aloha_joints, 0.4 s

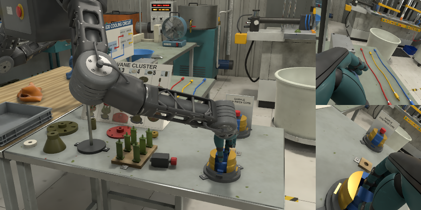R joints -40 41 30 88 97 -50 -72, 304 -565 80, 9 6 -99, 90 42 11, 17, tips 15 29 124, 24 61 125, 6 61 125, -11 43 56. L joints -27 17 26 130 60 -56 30, 425 311 287, 33 -72 -61, -91 -41 -1, 96, tips 15 12 123, 21 -106 124, 4 -106 125, -13 -107 122. Torso joints 516. Camera -445 -1099 580, 62 70 -34, 75 -67 -1
[-0.470, 0.301, 0.452, 2.270, 1.040, -0.971, 0.518, 1.00, 0.015, 0.012, 0.123, 0.021, -0.106, 0.124, 0.004, -0.106, 0.125, -0.013, -0.107, 0.122, -0.693, 0.721, 0.523, 1.537, 1.690, -0.871, -1.261, 0.18, 0.015, 0.029, 0.124, 0.024, 0.061, 0.125, 0.006, 0.061, 0.125, -0.011, 0.043, 0.056, 0.516]

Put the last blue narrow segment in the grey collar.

[-0.470, 0.300, 0.451, 2.270, 1.040, -0.970, 0.518, 1.00, 0.015, 0.012, 0.123, 0.021, -0.106, 0.124, 0.004, -0.106, 0.125, -0.013, -0.107, 0.122, -0.688, 0.750, 0.488, 1.528, 1.644, -0.855, -1.212, 0.02, 0.018, 0.055, 0.115, 0.021, 0.046, 0.120, 0.005, 0.050, 0.120, -0.011, 0.043, 0.056, 0.516]
